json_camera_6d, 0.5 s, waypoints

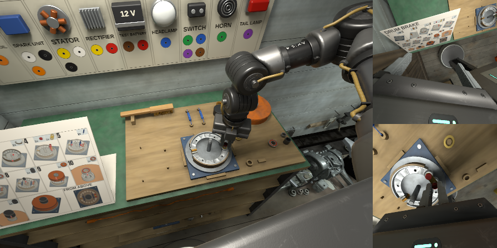R 140 67 642, 0 64 77, 98 17 -13, 14. L -426 -10 180, 9 47 88, 96 18 -20, 110. Base. Head -18 50. Camera 628, 0 -64 -77
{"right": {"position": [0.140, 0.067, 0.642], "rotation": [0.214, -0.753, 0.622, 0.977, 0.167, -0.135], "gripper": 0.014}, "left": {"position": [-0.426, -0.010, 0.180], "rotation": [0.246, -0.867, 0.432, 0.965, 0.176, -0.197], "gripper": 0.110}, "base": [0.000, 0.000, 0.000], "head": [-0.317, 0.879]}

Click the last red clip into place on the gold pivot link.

{"right": {"position": [0.140, 0.074, 0.650], "rotation": [0.215, -0.753, 0.622, 0.977, 0.167, -0.134], "gripper": 0.000}, "left": {"position": [-0.425, -0.010, 0.180], "rotation": [0.246, -0.867, 0.432, 0.965, 0.176, -0.197], "gripper": 0.110}, "base": [0.000, 0.000, 0.000], "head": [-0.316, 0.879]}
